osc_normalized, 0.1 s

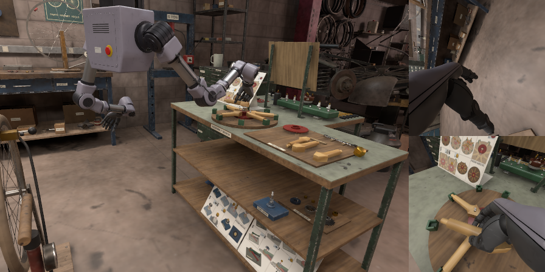R 602 -280 921, -23 45 -86, 97 1 -25, 20, tips 15 30 124, 22 64 125, 5 65 124, -12 43 56, -28 40 51. L 188 445 667, -52 1 -85, -22 -97 12, 96, tips 15 12 123, 26 -105 124, 5 -106 125, -16 -106 122, -40 -102 103. Base. Camera -725 -1073 1232, 74 58 -33, 63 -78 4

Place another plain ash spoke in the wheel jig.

[0.025, 0.076, -0.002, 0.012, -0.052, 0.105, 0.89, 0.000, 0.000, 0.000, 0.000, 0.000, 0.000, 0.000, 0.000, 0.000, 0.000, 0.000, 0.000, 0.000, 0.000, 0.000, 0.000, 0.000, 0.000, 0.000, 0.000, 0.000, -1.00, 0.000, 0.000, 0.000, 0.000, 0.000, 0.000, 0.000, 0.000, 0.000, 0.000, 0.000, 0.000, 0.000, 0.000, 0.000, 0.000, 0.000, 0.000]
